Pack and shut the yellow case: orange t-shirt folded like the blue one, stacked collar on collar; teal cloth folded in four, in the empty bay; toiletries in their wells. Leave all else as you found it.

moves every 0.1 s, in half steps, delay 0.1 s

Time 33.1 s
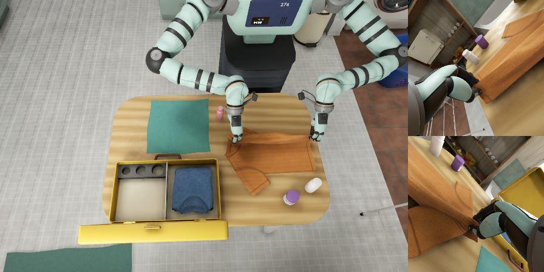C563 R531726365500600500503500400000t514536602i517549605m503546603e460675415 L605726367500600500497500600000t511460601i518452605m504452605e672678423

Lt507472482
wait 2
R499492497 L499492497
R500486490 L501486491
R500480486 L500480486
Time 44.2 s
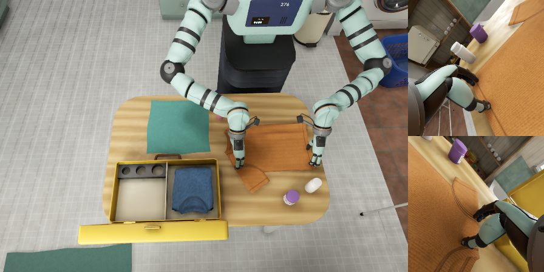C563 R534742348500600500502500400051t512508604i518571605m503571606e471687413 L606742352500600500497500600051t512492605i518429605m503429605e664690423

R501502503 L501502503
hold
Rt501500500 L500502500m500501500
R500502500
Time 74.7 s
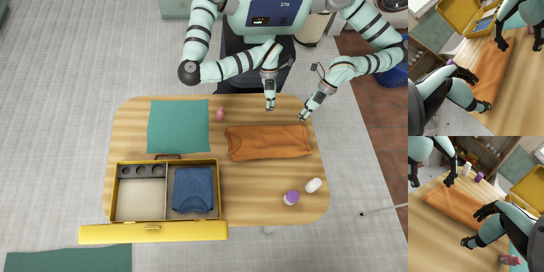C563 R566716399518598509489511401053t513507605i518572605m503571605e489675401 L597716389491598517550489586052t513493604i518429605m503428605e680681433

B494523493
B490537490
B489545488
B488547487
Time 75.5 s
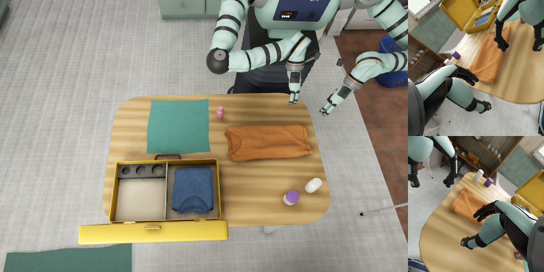C563 R591716407517598508483511402053t513507605i518572605m503572605e511675413 L621716395491598518555490583052t513493604i518429605m503428605e704681434

R490498500 B501507490
B502515480
B502523471
B503530461
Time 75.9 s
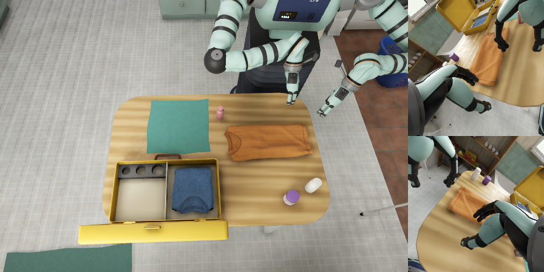C563 R589716407519598507479511403053t513507605i518572605m503572605e513675415 L619716393493598518558489581052t513493604i518429605m503428605e706681430

B505537452
B506543445
B507548438
B508552432
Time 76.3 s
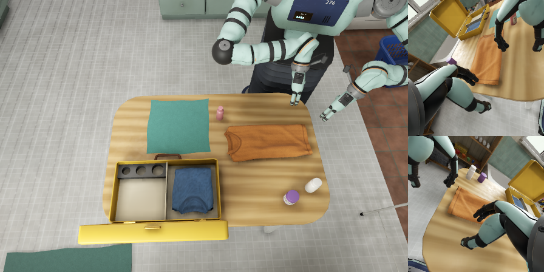C563 R593716405519598504464511407053t513507605i518572605m503572605e518675425 L621716387495598519570490571052t513493604i518429605m503428605e711681411

B509556427
B509559425
B509561423
B510561422
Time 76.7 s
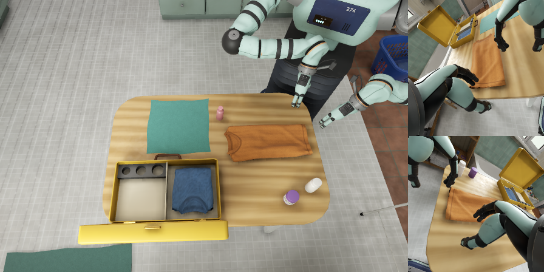C563 R597716402520598499444511418053t513507605i518572605m503572605e528675438 L620716378500598520584489553052t513493604i518429605m503428605e713681382

B510560423
B509558424
B509556427
B508552433
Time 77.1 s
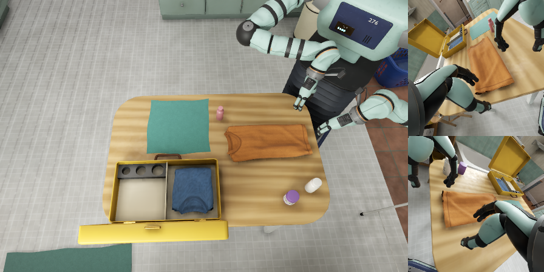C563 R600716397519598495426511433053t513507605i518572605m503572605e541675449 L616716368505598519594489531052t513493604i518429605m503428605e708681350

B507548439
B506543444
B505537452
B504530461
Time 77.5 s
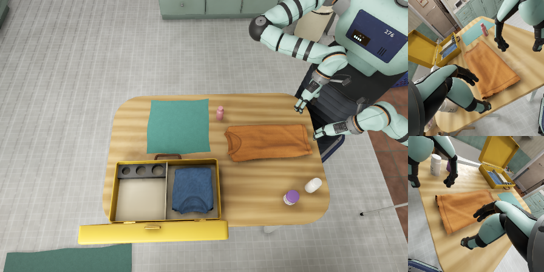C563 R601716393518598492415511448053t513507605i518572605m503572605e554675455 L612716362508598518599490513052t513493604i518429605m503428605e698681326

B503523471
B501516480
B500508490
hold
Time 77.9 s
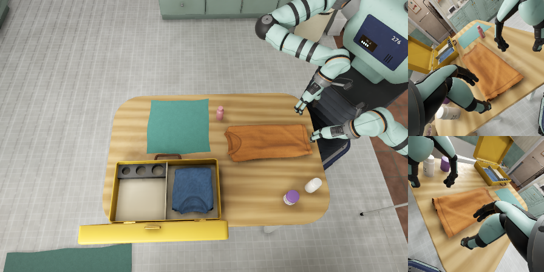C563 R602716391517598490411511455053t513507605i518572605m503572605e560675457 L610716359510598518599489505052t513493604i518429605m503428605e691681315

hold
hold
hold
hold
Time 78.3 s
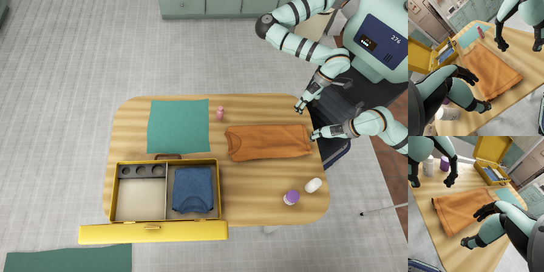C563 R602716392517598490411511455053t513507605i518572605m503572605e561675457 L610716360510598517599489505052t513493604i518429605m503428605e691681314

hold
hold
hold
R488498499499502502500 L484498502499502502500
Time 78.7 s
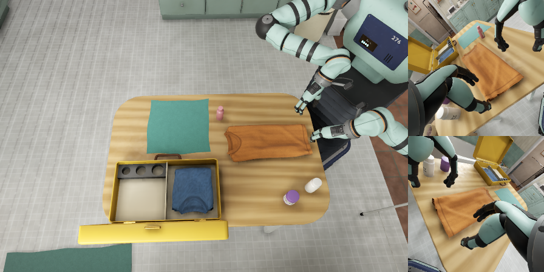C563 R602716391517598490411511455053t513507605i518572605m503572605e561675457 L610716359509598517599490505052t513493604i518429605m503428605e692681314

R476500493501504503500 L468498500499504502500
R462504489499506504500 L453500497499506504500
R451506486498508506500 L440504496498508506500
R445512485498510506500 L435510497498508506500
